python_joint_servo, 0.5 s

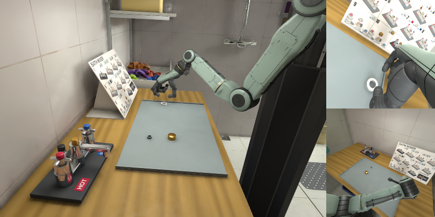R joints 95 17 100 23 -86 -35, 122 -567 49, 1 -2 -100, 56 -83 2, 27, tips 22 24 129, 22 88 130, 8 53 89, -13 49 80. Torso joints 641. Base. Camera 896 143 456, -67 -62 -41, -69 72 5
arm.servo_j([1.665, 0.290, 1.748, 0.402, -1.501, -0.613])
arm.gripper.move(0.027)
arm.move_thumb(0.022, 0.024, 0.129)
arm.move_index(0.022, 0.088, 0.130)
arm.move_middle(0.008, 0.053, 0.089)
arm.move_ring(-0.013, 0.049, 0.080)
torso.move(0.641)
base.move(0.000, 0.000, 0.000)

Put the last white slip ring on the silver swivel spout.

arm.servo_j([1.666, 0.259, 1.660, 0.408, -1.394, -0.660])
arm.move_middle(0.008, 0.052, 0.089)
